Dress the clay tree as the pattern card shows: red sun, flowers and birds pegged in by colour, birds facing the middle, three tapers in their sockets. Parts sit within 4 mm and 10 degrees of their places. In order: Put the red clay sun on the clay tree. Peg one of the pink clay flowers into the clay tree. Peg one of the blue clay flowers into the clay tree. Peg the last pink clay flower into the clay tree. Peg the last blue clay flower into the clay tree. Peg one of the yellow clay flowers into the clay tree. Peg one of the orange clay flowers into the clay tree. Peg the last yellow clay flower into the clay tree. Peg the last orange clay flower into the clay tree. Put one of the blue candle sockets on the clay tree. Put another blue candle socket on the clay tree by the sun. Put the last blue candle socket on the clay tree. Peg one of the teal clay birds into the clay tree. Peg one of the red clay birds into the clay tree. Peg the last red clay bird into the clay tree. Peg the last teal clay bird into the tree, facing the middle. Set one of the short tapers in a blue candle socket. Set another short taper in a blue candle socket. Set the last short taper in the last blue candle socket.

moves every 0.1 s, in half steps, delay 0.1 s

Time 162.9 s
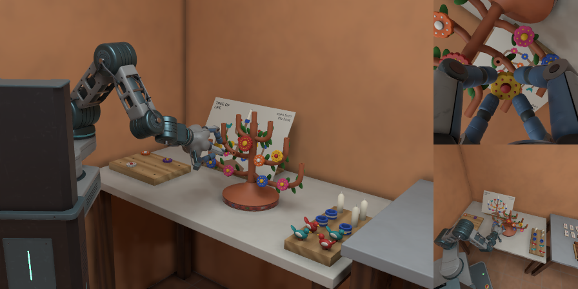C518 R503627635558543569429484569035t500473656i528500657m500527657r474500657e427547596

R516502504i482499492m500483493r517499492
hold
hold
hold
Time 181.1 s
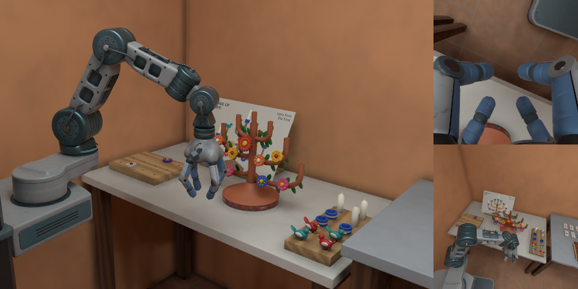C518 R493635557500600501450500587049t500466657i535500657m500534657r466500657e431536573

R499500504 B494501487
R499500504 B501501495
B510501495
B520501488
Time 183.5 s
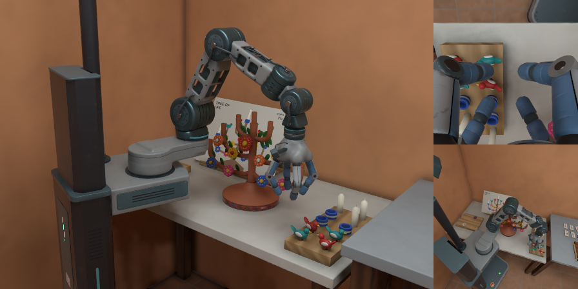C518 R557634565501600500492500600049t500466657i535500657m500534657r466500657e508536605

R544502530
R557508540
R566520546
R570534546
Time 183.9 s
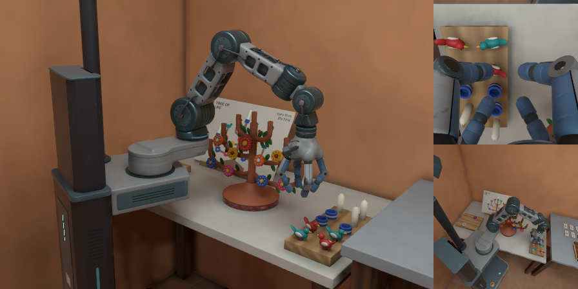C518 R569636572500600500492500600049t500466657i535500657m500534657r466500657e514539606

R569546544
R563556539
R552562533
R539562526
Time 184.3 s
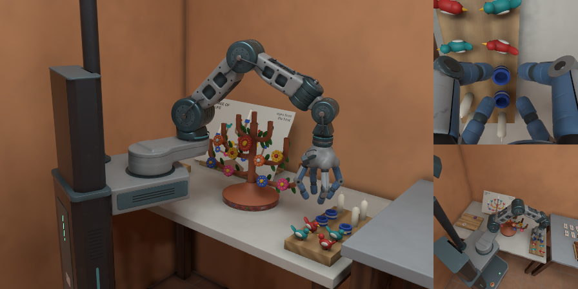C518 R581646580500600500492500600049t500466657i535500657m500534657r466500657e523544606

R524550517
R513536508
R504520503
R500508500500500500500
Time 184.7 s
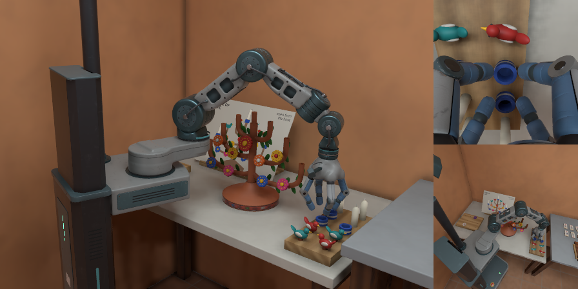C518 R586656583500600500492500600049t500466657i535500657m500534657r466500657e530551606

hold
hold
R498514498
R498530498
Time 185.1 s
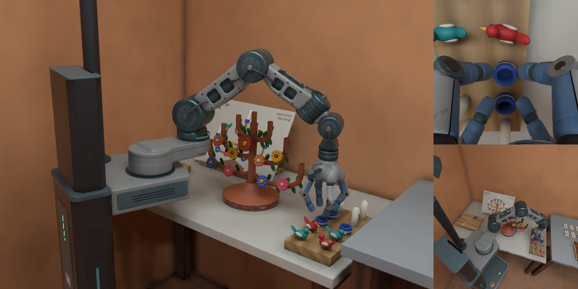C518 R586657583500600500492500600049t500466657i535500657m500534657r466500657e531552606

R498538498
R498534500
R498526500
R500520500
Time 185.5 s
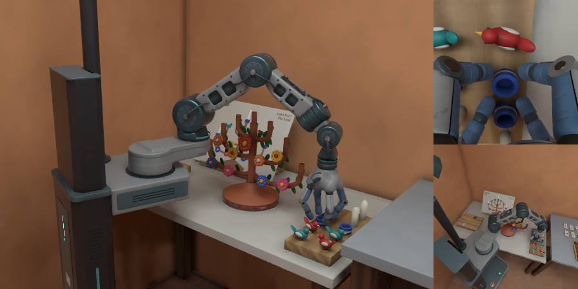C518 R586664583500600500492500600049t500466657i535500657m500534657r466500657e533554604

R500512500
R500508500
hold
hold
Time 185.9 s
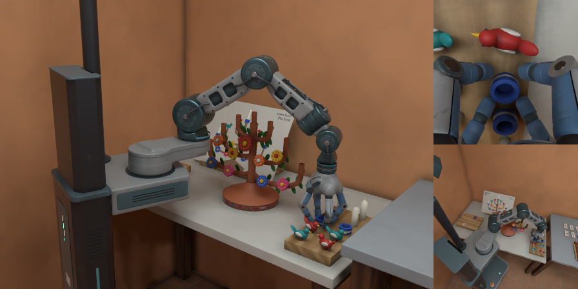C518 R586667583500600500492500600049t500466657i535500657m500534657r466500657e534556604

Rt500504500i496500500m500496500r504500500
hold
Rt500504500m500496500
Rt500504500i496500500m500496500r504500500
Rt500504500m500496500
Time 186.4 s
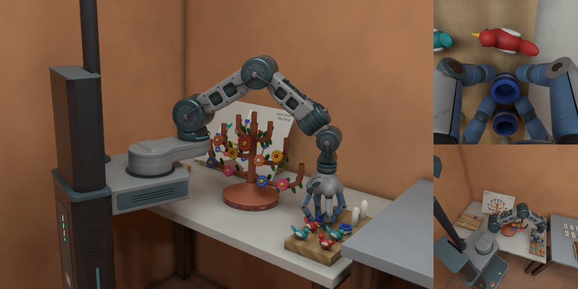C518 R586667583500600500492500600042t500470657i531500657m500530657r469500657e534556604

Rt500504500i496500500m500496500r504500500
Rt500504500i496500500m500496500r504500500
Rt500502500m500496500
Rt500499500i496500500m500501500r499500500
Rt500502499i498500499m500497499r502500499
Rt500507497i492500497m500490496r510500496
Rt500510496i489500495m500486494r514500494
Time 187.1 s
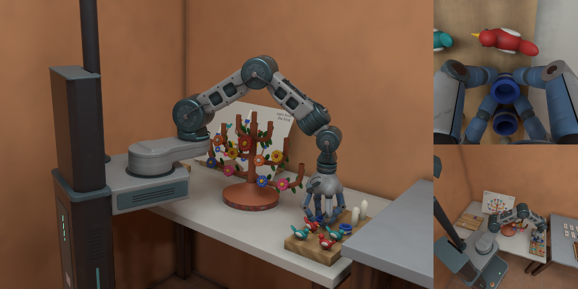C518 R586667583500600500492500600034t500473657i526500657m500527657r472500657e534556604

R500498500i489500495r513500495
R500486500e491498507
R500472500
R500462502
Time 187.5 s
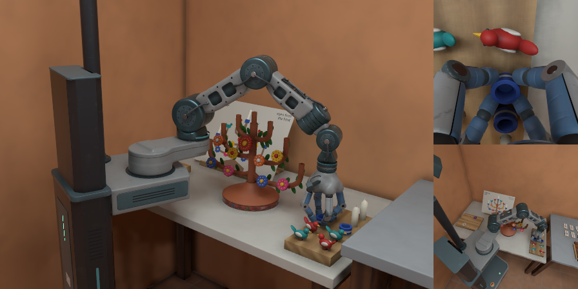C518 R586665583500600500492500600032t500475657i525500657m500526657r474500657e533556604

R498462500
R490460503
R477452509
R459438517
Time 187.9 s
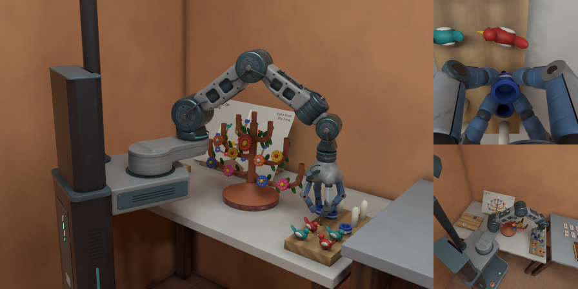C518 R583655584500600500492500600032t500475657i525500657m500526657r474500657e528549607

R448426523i489500495m500487494r513500495
R441422530
R439420534t500510496i487500494m500485493r515500494
R438420538t500511496i485500494m500483493r516500493
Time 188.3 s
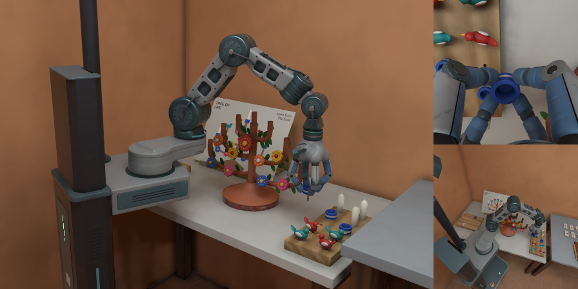C518 R573640589501600500492500600032t500475657i525500656m500525657r474500657e517541613

R440422540t500512495i484500493m500482492r517500492
R441424544
R441426546
R440428550
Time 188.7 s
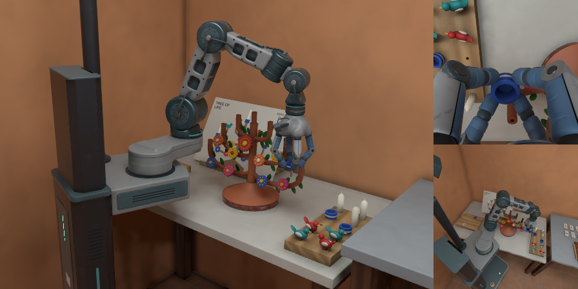C518 R559622599501600500492500600031t500475657i525500656m500525657r474500657e496530624

R440430554
R439432558
R439436560
R441440564
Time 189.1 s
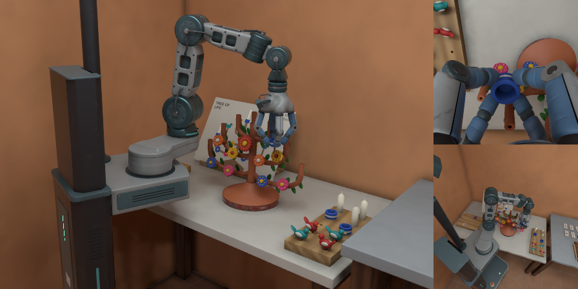C518 R546607612501600500492500600031t500475657i525500656m500525657r474500657e478527633

R440444566
R442448571
R439452574
R439458578
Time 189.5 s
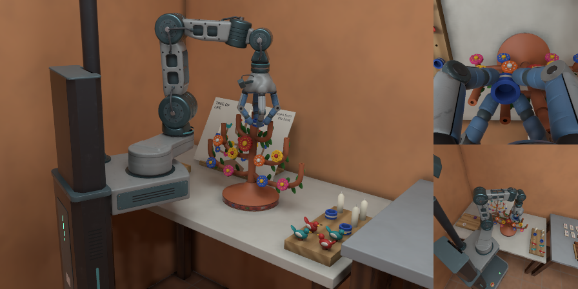C518 R533596627501600500492500600031t500475657i525500656m500525657r474500657e461527638

R440466581
R440474584
R439482586e445502502
R439492586e452500499
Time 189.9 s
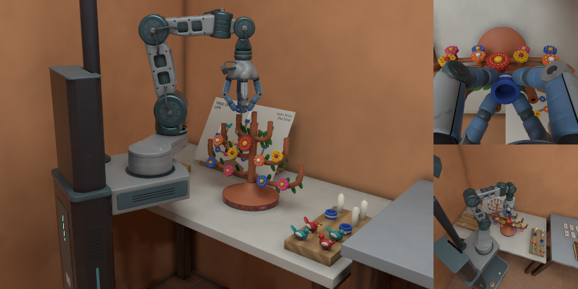C518 R520590644501600500492500600031t500475657i525500656m500525657r474500657e448528639

R441504589
R443516587
R446528585
R447542579
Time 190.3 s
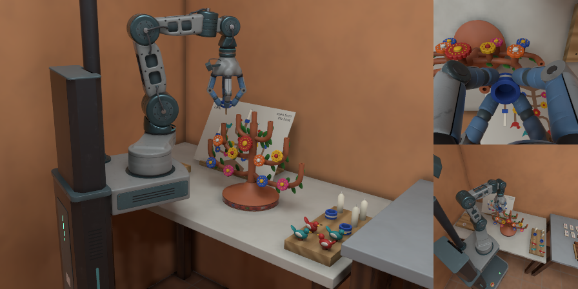C518 R509592661500600500492500600031t500475657i525500656m500525657r474500657e441528638

R451556574
R459568563
R467572552
R477566533
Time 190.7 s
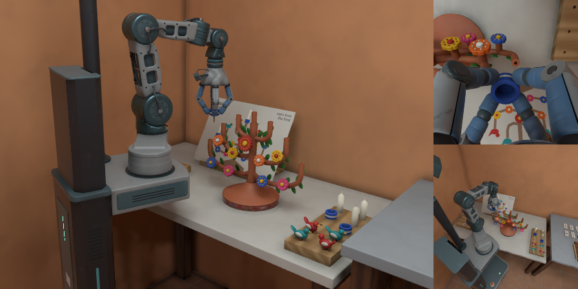C518 R498607677500600499492501600031t500475657i525500656m500525657r474500657e440527637

R488552516
R497528506
hold
Rt500509496i487500494m499485493r514500494
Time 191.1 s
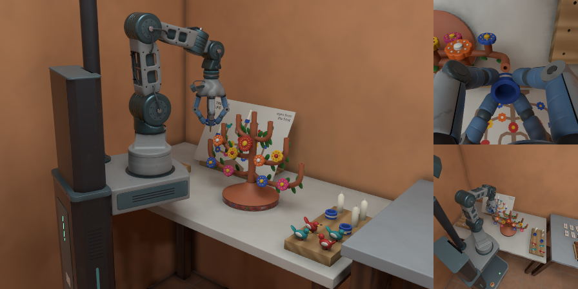C518 R497614679500600500492500600031t500475657i525500656m500525657r474500657e441527638

Rt500507497i490500495m499488495r512500495
R500500500m499488495
Rm499488495
R500506500m499488495
R500516498m499488495
R498524498m499488495
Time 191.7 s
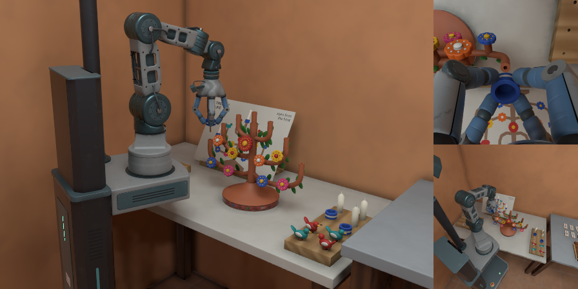C518 R497614679500600500492500600032t500475657i525500656m500525657r474500657e441527638

R498526500m499488495
R500524500m499488495
R500520500i489499496m499488495r512499495
R500518500i489499496m499488495r512499495
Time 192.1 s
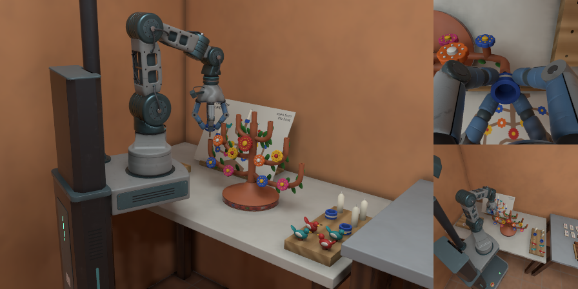C518 R497619679500600500492500600032t500475657i525500656m500525657r474500657e443527639

R500520500i489499496m499488495r512499495
R500522500i489499496m499488495r512499495
R500522500i489499495m499488495r512499495
R500520498i489499495m499488495r512499495
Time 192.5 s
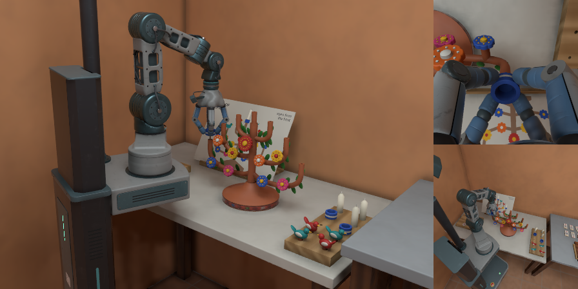C518 R497624679500600500492500600032t500475657i525500657m500525657r474500657e445527641

R500516498i489499495m499488495r512499495
R500510500i489499495m499488495r512499495
Ri489499495m499488495r512499495
Rt500508497i488499495m498487495r513499495
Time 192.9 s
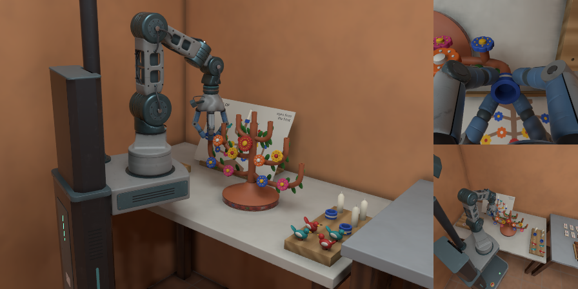C518 R497627679500600500492500600032t500475657i525500656m500525657r474500657e446527642

Rt500509496i487499494m498485493r515499494
Rt500511496i485499493m498483492r516499493
R500502500t500505498i492500497m499491497r508500497
Rt500499500i501500500m500501500r499500500
Rt500498500i502500500m500502500r498500500
Rt500497500i503500500m500503500r497500500
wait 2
R500488500t500495500i505500500m500505500r495500500
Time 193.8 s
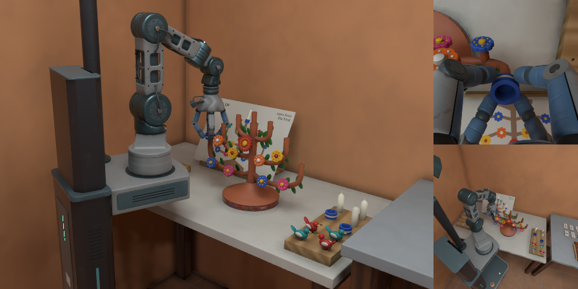C518 R497628679500600500492500600038t500472657i528500657m500528657r471500657e446527642

R500466500t500495500i506500500m500506500
R505440497t500495500e475500490
R509418493i503500500
R520406487i502500501r499500501
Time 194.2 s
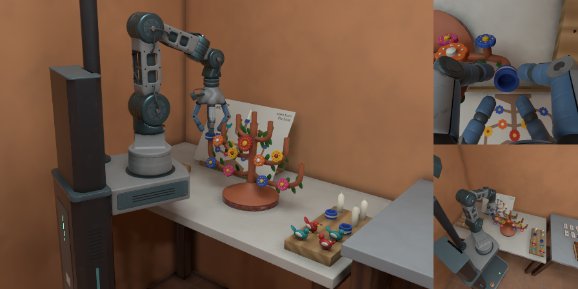C518 R497616679500600501492499600049t500466657i534500657m500534657r467500657e441527639

R536404475i501500501
R550412462
R561422452
R569434443
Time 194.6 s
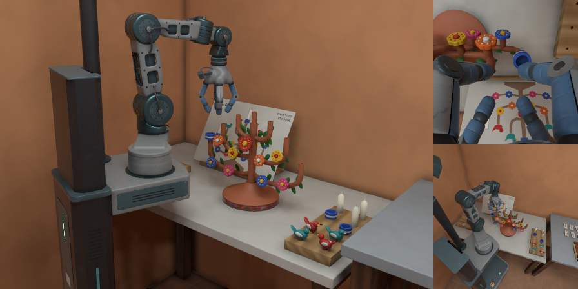C518 R507597671500600501492499600050t500466657i535500658m500534657r466500658e443528638

R576446436
R578460430
R579472424
R579484422
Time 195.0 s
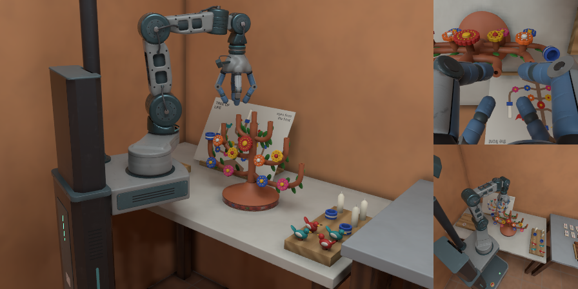C518 R523587656500600500492500600050t500466657i535500658m500534657r466500658e453527639

R580494420
R578504420
R576512420
R576518420
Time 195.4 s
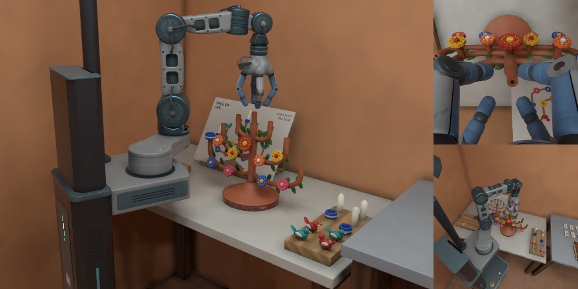C518 R540588639499600501492499600050t500466657i535500658m500534657r466500658e468527638

R574526421
R571534423
R569540423e571510482
R569546425498500498500
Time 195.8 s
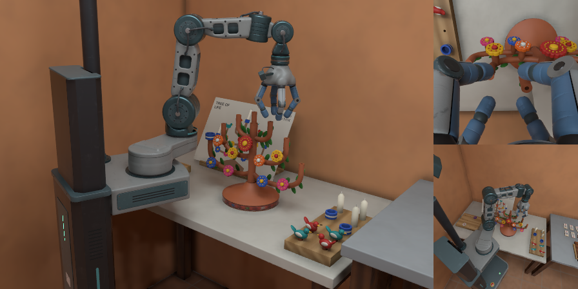C518 R553593624499600501492499600050t500466657i535500658m500534657r466500658e480528634

R565552428
R565554428
R565558428
R562562432
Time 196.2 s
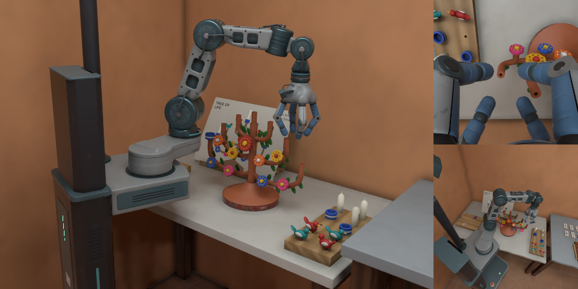C518 R569606606499600500492500600050t500466657i535500658m500534657r466500658e501532625

R560566434
R559570436
R557572437
R557574441
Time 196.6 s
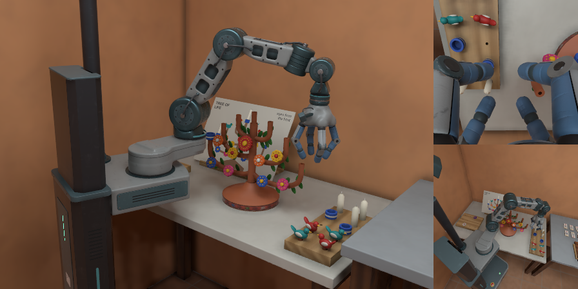C518 R580619593499600500492500600050t500466657i535500658m500534657r466500658e512537618

R554578443
R552580445
R552582447
R551584451
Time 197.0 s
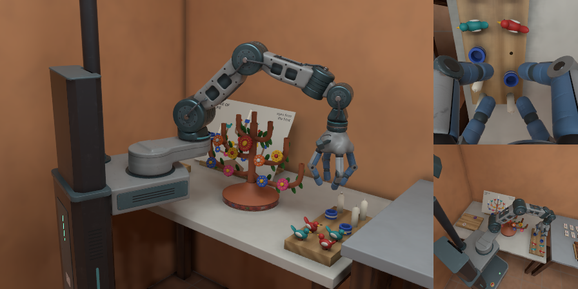C518 R591636580499600500492500600050t500466657i535500658m500534657r466500658e527546607

R547586456e552562461
R537576465e543556468
R525560477e529542478
R516538490e515530492
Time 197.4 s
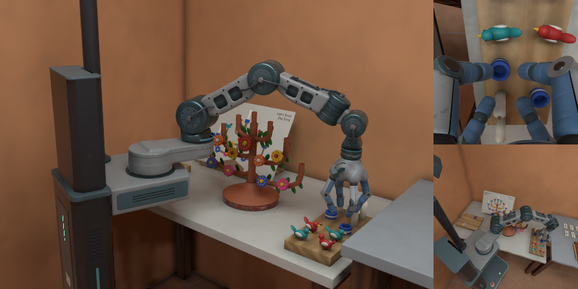C518 R600654570499600500492500600050t500466657i535500658m500534657r466500658e540560596

R508516499e506512499
hold
R500500500
hold
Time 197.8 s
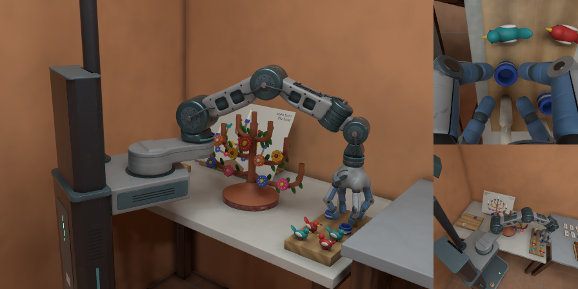C518 R601656570500600500492500600050t500466657i535500658m500534657r466500658e541562596

R500508502
R500524502
R500536500
R500536500
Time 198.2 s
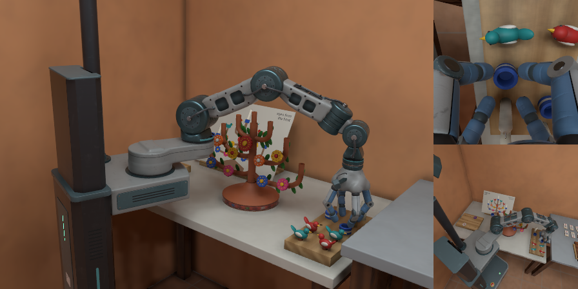C518 R601660570500600500492500600050t500466657i535500658m500534657r466500658e541563596

R500528500
R500522500
R500516500
R500512500
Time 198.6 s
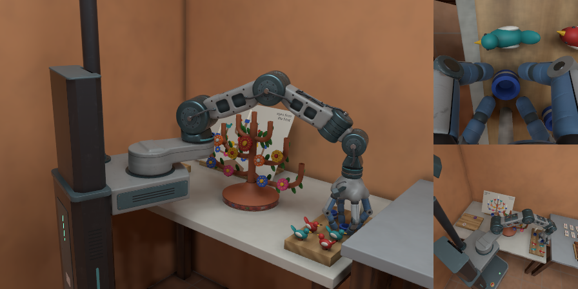C518 R602665570500600500492500600050t500466657i535500658m500534657r466500658e543566595

R500506500
hold
hold
Rt500504501i495500500m500496501r506500500
hold
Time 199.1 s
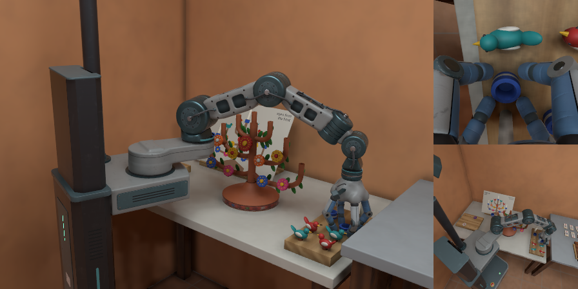C518 R602667570500600500492500600050t500466657i535500658m500534657r466500658e543567595

Rt500504500i495500500m500495500r506500499
R500500500t500506500i495500500m500494500r506500500
Rt500506500i495500500m500494500r506500500
Rt500505500i495500500m500494500r505500500
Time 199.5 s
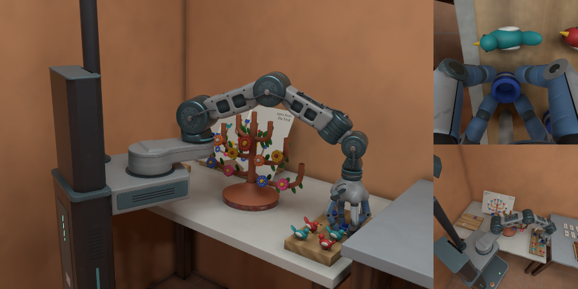C518 R602667570500600500492500600038t500472658i528500658m500528658r473500658e543567595

Rt500501500i499500500m500494500r501500500
Rt500504498i495500498m500495498r505500498
Rt500509497i488500495m500489495r513500495
Rt500513494i481500491m500483491r519500491
R500492500t500513494i481500491m500481490r520500490
